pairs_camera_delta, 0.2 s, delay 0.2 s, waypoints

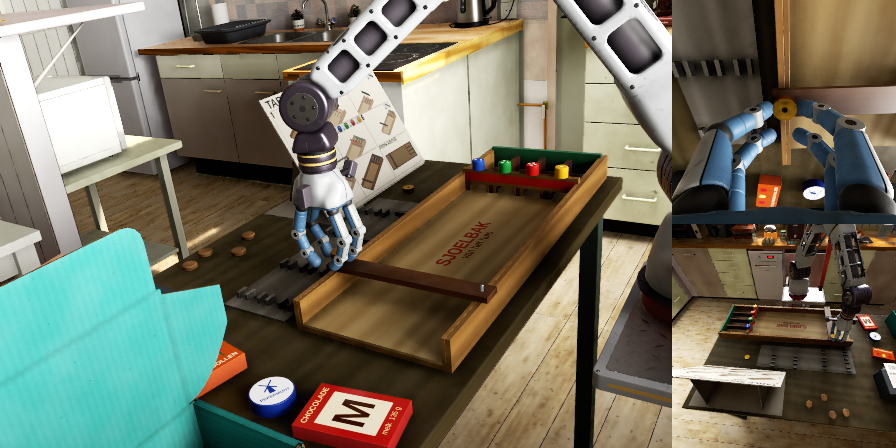R -8 51 1055, 13 91 38, 81 13 -57, 24, tips 18 -19 147, 18 21 147, -18 18 147, -18 -17 147. Base. Camera 543, -12 -91 -39

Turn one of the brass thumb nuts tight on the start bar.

position x=-7 y=-4 z=+13 rotation rx=+6.5 ry=+48.6 rz=+20.5 grip=-18 thumb thumb_x=+0 thumb_y=+7 thumb_z=-3 index index_x=+0 index_y=-12 index_z=-4 middle middle_x=+0 middle_y=-9 middle_z=-4 ring ring_x=+0 ring_y=+8 ring_z=-4 | base forward=+0 left=+0 turn_left=+0.0
